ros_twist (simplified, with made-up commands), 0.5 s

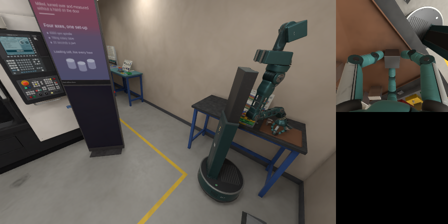R 368 82 34, 0 0 -100, -97 22 0, 47, tips 0 -32 152, 28 16 152, -28 16 153. Base. Camera -509 -1096 775, -17 85 -50, 97 22 4

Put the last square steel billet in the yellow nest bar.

twist: {linear: {x: 0.000, y: 0.000, z: 0.000}, angular: {x: 0.00, y: 0.00, z: 0.00}}
gripper: {position: 0.017}
thumb: {thumb_x: 0.000, thumb_y: 0.030, thumb_z: -0.013}
index: {index_x: -0.039, index_y: -0.022, index_z: -0.021}
middle: {middle_x: 0.038, middle_y: -0.022, middle_z: -0.021}
cmd_vel: {linear: {x: 0.000, y: 0.000}, angular: {z: 0.000}}
